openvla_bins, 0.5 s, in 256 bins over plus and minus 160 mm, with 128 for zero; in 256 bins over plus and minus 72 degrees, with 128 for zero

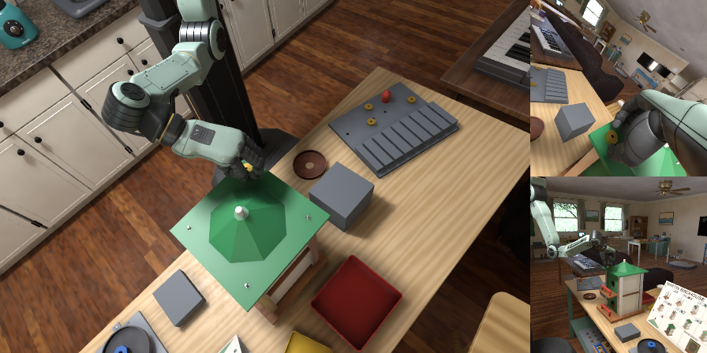R -46 -18 693, 37 52 77, 89 3 -45, 31, tips 19 31 149, 31 81 150, 8 81 150, -13 48 79. Base. Camera 915, -18 -50 -85

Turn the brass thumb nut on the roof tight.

129 125 135 131 108 131 71 128 121 130 128 130 129 128 131 130 128 128 129 128 128 128
